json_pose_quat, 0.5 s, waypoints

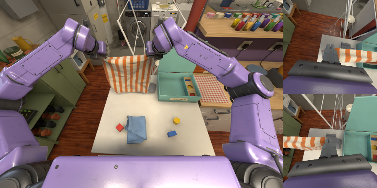R 580 -55 361, 67 14 -73, 21 -98 0, 2. L 594 201 354, 68 -3 -74, -6 -100 0, 2. Base. Head 0 55. Camera 123 0 651, 57 0 -82, 0 -100 0
{"right": {"position": [0.580, -0.055, 0.361], "rotation": [0.039, -0.925, -0.096, -0.365], "gripper": 0.002}, "left": {"position": [0.594, 0.201, 0.354], "rotation": [0.008, 0.931, -0.026, 0.363], "gripper": 0.002}, "base": [0.000, 0.000, 0.000], "head": [-0.001, 0.959]}

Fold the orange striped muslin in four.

{"right": {"position": [0.598, -0.060, 0.345], "rotation": [0.036, -0.931, -0.094, -0.351], "gripper": 0.001}, "left": {"position": [0.612, 0.198, 0.331], "rotation": [0.008, 0.937, -0.026, 0.348], "gripper": 0.001}, "head": [0.001, 0.959]}
